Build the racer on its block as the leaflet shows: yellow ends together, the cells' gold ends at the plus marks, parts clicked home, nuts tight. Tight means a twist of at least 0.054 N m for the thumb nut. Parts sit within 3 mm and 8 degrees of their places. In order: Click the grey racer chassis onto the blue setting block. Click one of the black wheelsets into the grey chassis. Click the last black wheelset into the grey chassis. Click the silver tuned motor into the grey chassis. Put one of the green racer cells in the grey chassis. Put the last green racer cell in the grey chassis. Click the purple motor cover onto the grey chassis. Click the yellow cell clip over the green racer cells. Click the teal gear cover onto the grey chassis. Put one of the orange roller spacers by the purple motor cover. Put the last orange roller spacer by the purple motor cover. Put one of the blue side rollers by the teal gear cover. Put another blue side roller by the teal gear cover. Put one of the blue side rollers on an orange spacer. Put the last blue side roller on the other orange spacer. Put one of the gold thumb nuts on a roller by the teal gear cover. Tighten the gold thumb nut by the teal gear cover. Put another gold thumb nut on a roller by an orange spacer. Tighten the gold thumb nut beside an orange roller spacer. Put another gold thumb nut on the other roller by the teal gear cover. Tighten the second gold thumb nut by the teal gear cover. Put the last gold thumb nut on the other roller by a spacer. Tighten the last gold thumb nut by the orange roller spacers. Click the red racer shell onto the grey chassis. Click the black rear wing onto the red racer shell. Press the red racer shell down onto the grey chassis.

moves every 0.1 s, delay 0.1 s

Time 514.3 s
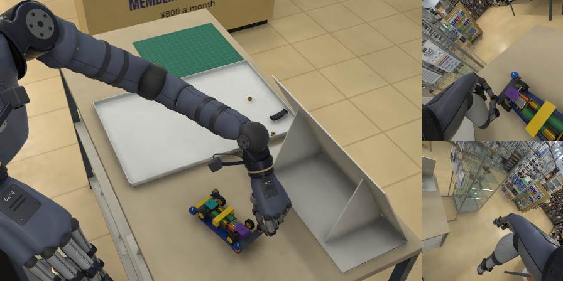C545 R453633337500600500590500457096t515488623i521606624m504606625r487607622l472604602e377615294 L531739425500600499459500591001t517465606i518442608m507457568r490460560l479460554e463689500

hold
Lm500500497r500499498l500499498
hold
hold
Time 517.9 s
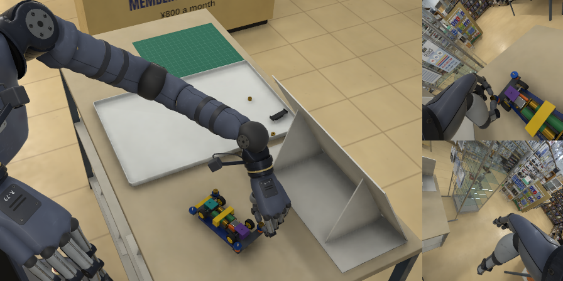C545 R453633337500600500590500457096t515488623i521606624m504606625r487607622l472604602e377615294 L531739425500600499459500591004t518467605i518439608m507457571r491460563l479460556e463689500

Lt499492497i502510496
hold
Lt498492497
Lt498492497
Lt498492497i502509496
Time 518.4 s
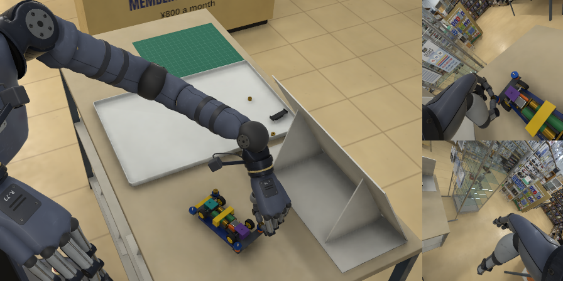C545 R453633337500600500590500457096t515488623i521606624m504606625r487607622l472604602e377614294 L531739425500600499459501591000t518465606i519442608m507457571r491460563l479460556e463689500

Lt497491497
Li502510496
Lt498490496
hold
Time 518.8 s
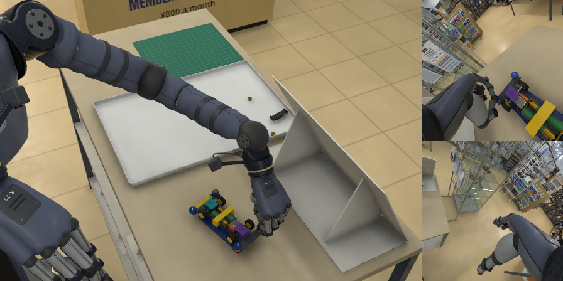C545 R453633337500600500590500457096t515488623i521606624m504606625r487607622l472604602e377615294 L531739425500600499459501591000t514464606i523443609m507457571r491460563l479460556e463689500

Lt496498499i501502499
Lt495500499i503500499
Lt494502499i504498499
Lt498503500i502498499
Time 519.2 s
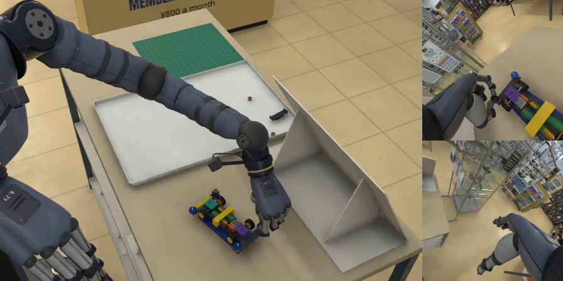C545 R453633337500600500590500457096t515488623i521606624m504606625r487607622l472604602e377615294 L531739425500600499459500591000t509463605i526443608m507457571r491460563l479460556e463689500

Lt503503500i497496500
Lt508503500i492496500
Lt510502500i491497500
Li494500500
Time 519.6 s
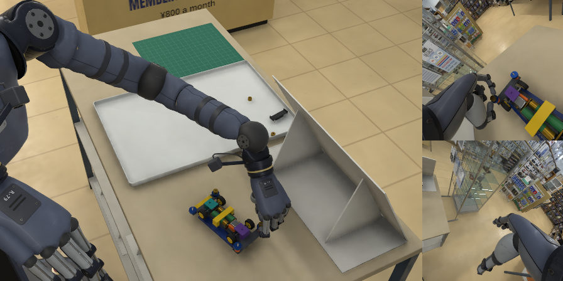C545 R453633337500600500590500457096t515488623i521606624m504606625r487607622l472604602e377615294 L531739425500600499459500591004t513467605i522439608m507457571r491460563l479460556e463689500

Lt504497499i498504499
Lt501493498i500509498
Lt501491497i502510497
Lt499492498
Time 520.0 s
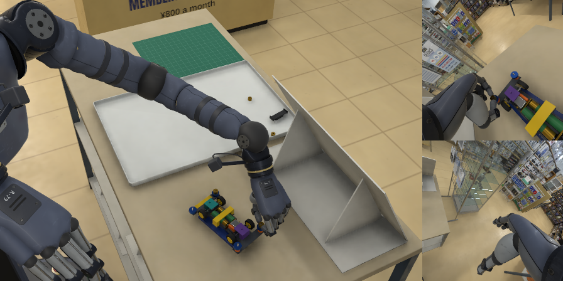C545 R453633337500600500590500457096t515488623i521606624m504606625r487607622l472604602e377615294 L531739425500600499459501591001t518465605i518442608m507457571r491460563l479460556e463689500

Li502508496
Lt498492497
Lt498492496i501509495
Lt498492496i502509495
Lt497491496
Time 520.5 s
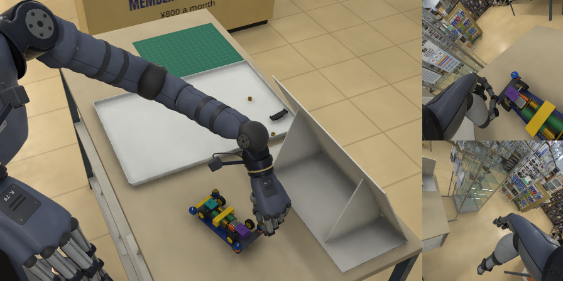C545 R453633337500600500590500457096t515488623i521606624m504606625r487607622l472604602e377615294 L531739425500600499459501591000t516464606i520442609m507457571r491460563l479460556e463689500

Li502510495
Lt498490496
hold
Lt496499500i501501500
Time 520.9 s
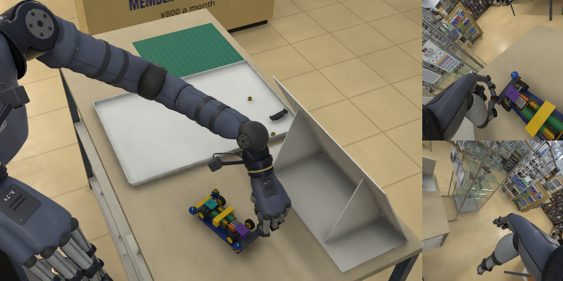C545 R453633337500600500590500457096t515488623i521606624m504606625r487607622l472604602e377615294 L531739425500600499459501591000t513464606i525444608m507457571r491460563l479460556e463689500

Lt494501500i502498500
Lt495502499
Lt501503499i499496499
Lt507503500i495495500
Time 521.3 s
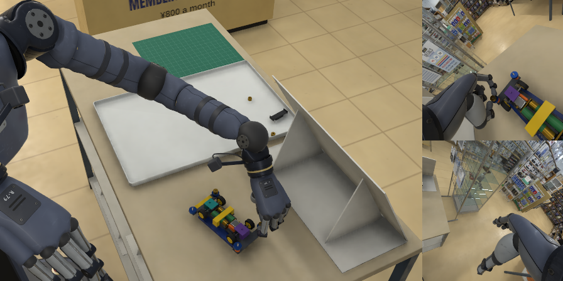C545 R453633337500600500590500457096t515488623i521606624m504606625r487607622l472604602e377615294 L531739425500600500459500591000t507464605i528443608m507457571r491460563l479460556e463689500

Lt510503500i491496500
Lt508502500
Lt505499499i496503499
Lt502495499i500507498
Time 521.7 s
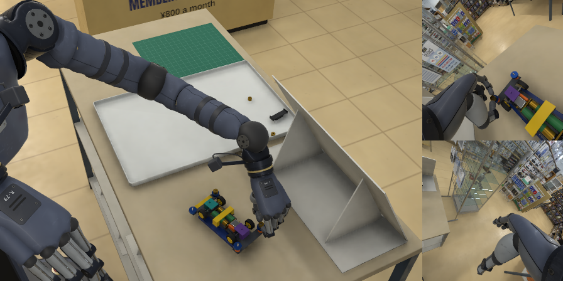C545 R453633337500600500590500457096t515488623i521606624m504606625r487607622l472604602e377615294 L531739425500600499459500591005t517467605i519438608m507457571r491460563l479460556e463689500

Lt501491498i501510497
Lt499492498i501509497
hold
Lt499492497i502508496
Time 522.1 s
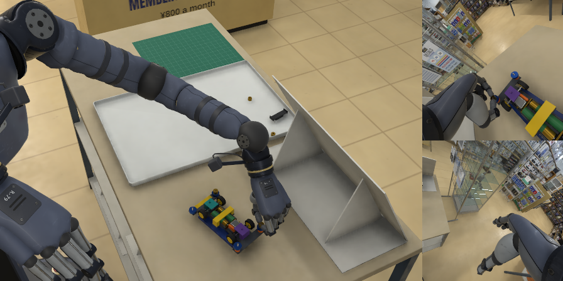C545 R453633337500600500590500457096t515488623i521606624m504606625r487607622l472604602e377614294 L531739425500600499459501591000t518465606i518442608m507457571r491460563l479460556e463689500

Lt498492496i502509496
Li503509496
Lt497491496
hold
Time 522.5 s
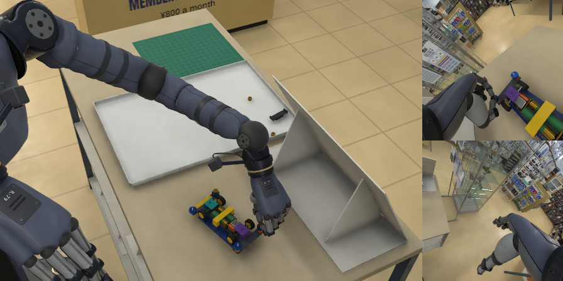C545 R453633337500600500590500457096t515488623i521606624m504606625r487607622l472604602e377615294 L531739425500600499459501591000t516464606i522442609m507457571r491460563l479460556e463689500

Lt498490496i501510495
hold
Lt495498499i502503499
Lt494501500i502499500
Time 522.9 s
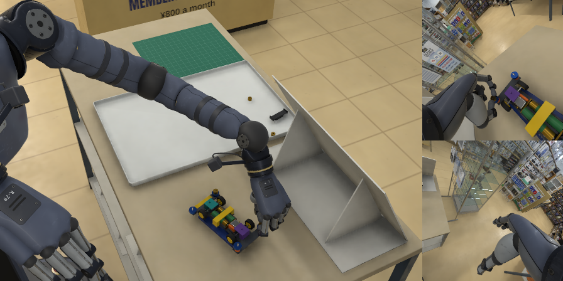C545 R453633337500600500590500457096t515488623i521606624m504606625r487607622l472604602e377615294 L531739425500600499459501591000t512463606i526445608m507457571r491460563l479460556e463689500

Lt494502500i502497500
Lt499502500i501496500
Lt504503500i496496500
Lt509503500i492496500
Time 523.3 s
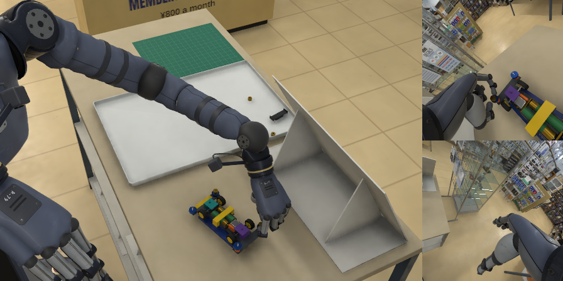C545 R453633337500600500590500457096t515488623i521606624m504606625r487607622l472604602e377615294 L531739426500600499459500591001t509465606i527441608m507457571r491460563l479460556e463689500

Lt510503500i491497500
Lt507500499i495500499
Lt503496498i498505498
Lt501492497i501510497
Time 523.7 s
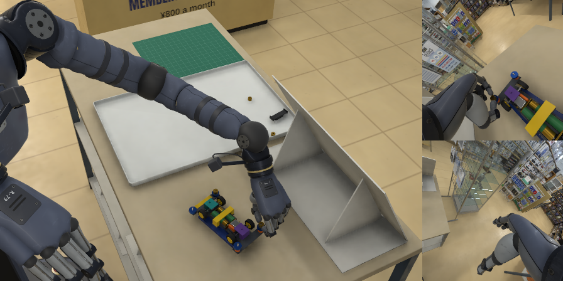C545 R453633337500600500590500457096t515488623i521606624m504606625r487607622l472604602e377615294 L531739425500600499459500591003t518466605i518440607m507457571r491460563l479460556e463689500

Lt500491497i501510497
Lt499493498
hold
Lt498492497i502508496
hold
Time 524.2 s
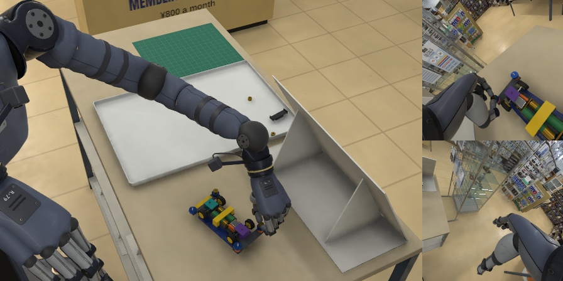C545 R453633337500600500590500457096t515488623i521606624m504606625r487607622l472604602e377614294 L531739425500600499459501591000t517465606i518442608m507457571r491460563l479460556e463689500

Lt498492497i503509496
hold
Lt498491496
hold
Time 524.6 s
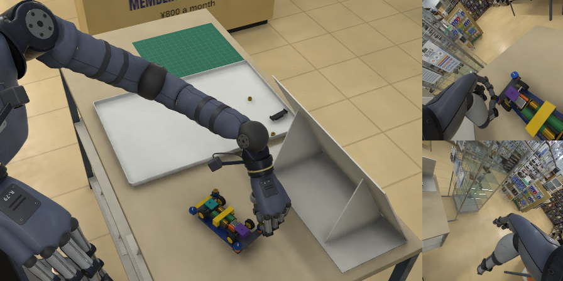C545 R453633337500600500590500457096t515488623i521606624m504606625r487607622l472604602e377615294 L531739425500600499459501591000t515464606i522442609m507457571r491460563l479460556e463689500

Li500509495
Lt496501499i502500499
Lt495502499i503497499
Lt497503500
Lt502502500i499497500
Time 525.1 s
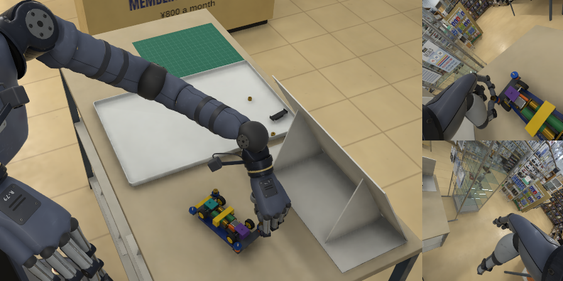C545 R453633337500600500590500457096t515488623i521606624m504606625r487607622l472604602e377615294 L531739425500600500459500591001t511465605i525441608m507457571r491460563l479460556e463689500

Lt505502500i495497500
Lt507501500i493498500
Li495500500
Lt503498499i498504499
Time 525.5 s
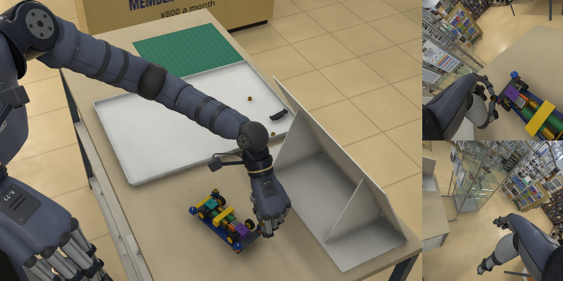C545 R453633337500600500590500457096t515488623i521606624m504606625r487607622l472604602e377615294 L531739425500600499459500591005t517467605i519438608m507457571r491460563l479460556e463689500

Lt501494498i500508498
Lt501491497i502510497
Lt499492498i502509497
hold
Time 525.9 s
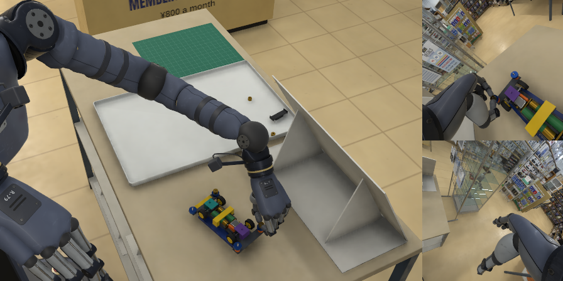C545 R453633337500600500590500457096t515488623i521606624m504606625r487607622l472604602e377614294 L531739425500600499459501591001t518465605i519442608m507457571r491460563l479460556e463689500

hold
Lt499493497
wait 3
Lt498492496
hold
Lt498501500i501500500
Lt499502499i502497499
Lt499503499i502496499
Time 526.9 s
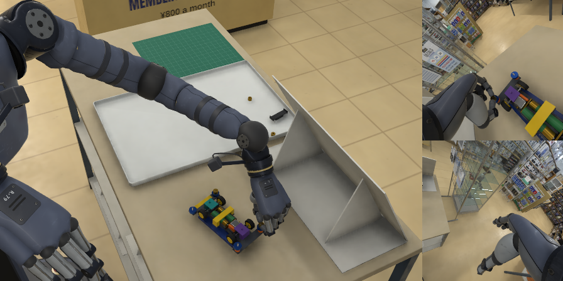C545 R453633337500600500590500457096t515488623i521606624m504606625r487607622l472604602e377615294 L531739425500600499459501591001t515465606i520441609m507457571r491460563l479460556e463689500

L500500500t500502500i500497500
Lt502502500i498498500
Lt503501500i497499500
L500499500t503501500
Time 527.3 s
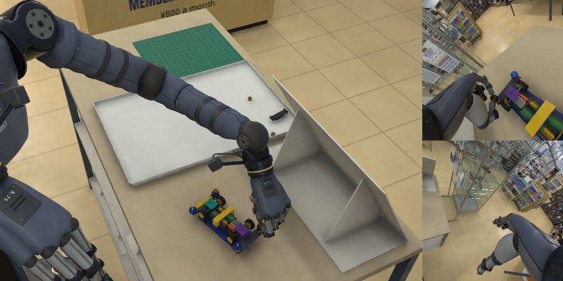C545 R453633337500600500590500457096t515488623i521606624m504606625r487607622l472604602e377615294 L531739425500600499459500591005t516467605i520438608m507457571r491460563l479460556e463689500

Lt502498500i499503500
Lt501495499i501507499
Lt500491498i501510497
Lt499492498i502510497
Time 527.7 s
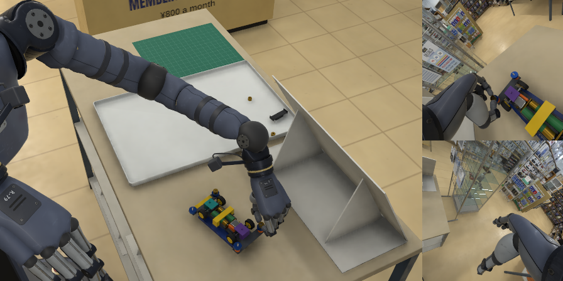C545 R453633337500600500590500457096t515488623i521606624m504606625r487607622l472604602e377615294 L531739425500600499459500591001t518465605i519441608m507457571r491460563l479460556e463689500

hold
Lt499493497
hold
hold
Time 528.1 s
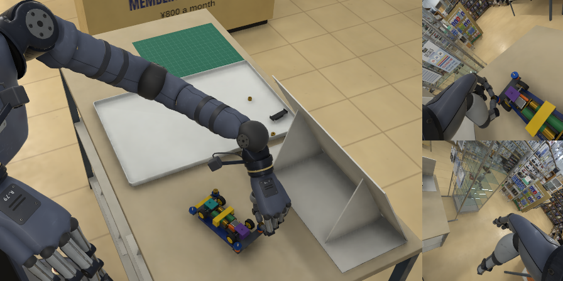C545 R453633337500600500590500457096t515488623i521606624m504606625r487607622l472604602e377614294 L531739425500600499459501591001t517465606i520442609m507457571r491460563l479460556e463689500

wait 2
Lt499493496
hold
Lt499500500i500501499
Lt499501500i500498499
Lt499503500i500496499
hold
Lt501502500i499498500
Lt502501500i498499500
hold
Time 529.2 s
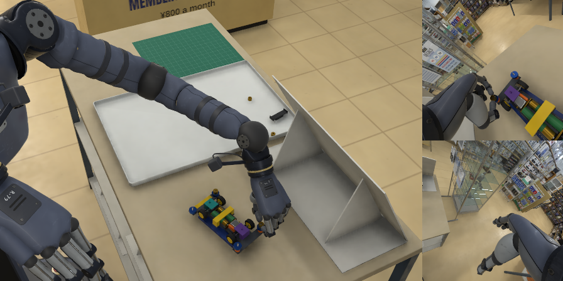C545 R453633337500600500590500457096t515488623i521606624m504606625r487607622l472604602e377615294 L531739426500600500459500591005t517468606i519438608m507457571r491460563l479460556e463689500

Lt502499500i500501500
Lt501496499i501505499
Lt500492498i501509498
Lt500491497i501510497
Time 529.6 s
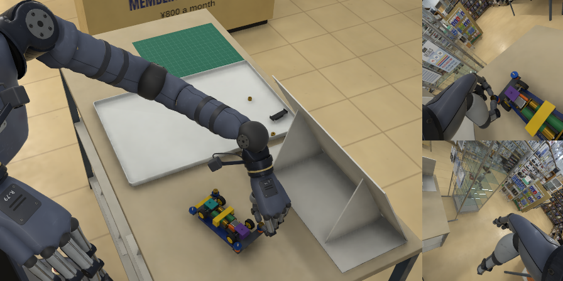C545 R453633337500600500590500457096t515488623i521606624m504606625r487607622l472604602e377615294 L531739425500600499459500591001t518465605i519441608m507457571r491460563l479460556e463689500

Lt499493498i501509497
Lt499493497
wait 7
Lt501495497i501506497
Lt500499498i500500498
Lt500502499i500496499
Lt500503500
